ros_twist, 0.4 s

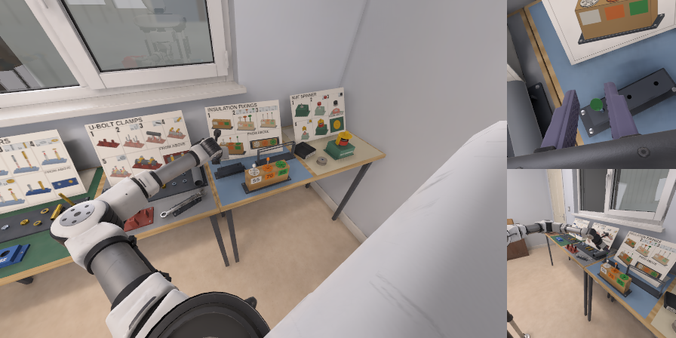R 866 -260 126, 62 -32 -71, -46 -89 0, 28. Base. Camera 239 -46 640, 61 -41 -68, -55 -83 0

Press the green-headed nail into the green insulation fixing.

twist: {linear: {x: -0.002, y: -0.001, z: -0.046}, angular: {x: 0.00, y: 0.00, z: 0.00}}
gripper: {position: 0.028}
cmd_vel: {linear: {x: 0.000, y: 0.000}, angular: {z: 0.000}}
